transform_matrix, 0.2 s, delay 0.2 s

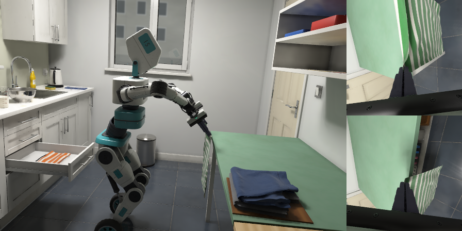R 598 -156 881, 63 17 -75, -77 5 -64, 2. L 592 157 881, 66 -3 -75, -75 -1 -66, 2. Base. Camera 434 -1923 1353, -4 98 -20, 100 6 7
right matrix: 0.068 -0.770 0.634 0.598 -0.984 0.053 0.170 -0.156 -0.165 -0.635 -0.755 0.881; gripper: 0.002
left matrix: -0.012 -0.751 0.660 0.592 -0.999 -0.012 -0.032 0.157 0.032 -0.660 -0.750 0.881; gripper: 0.002
base: 0.000 0.000 0.000

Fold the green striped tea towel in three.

right matrix: 0.070 -0.761 0.645 0.605 -0.983 0.057 0.174 -0.156 -0.169 -0.646 -0.744 0.877; gripper: 0.001
left matrix: -0.013 -0.742 0.671 0.598 -0.999 -0.013 -0.033 0.157 0.034 -0.671 -0.741 0.877; gripper: 0.000
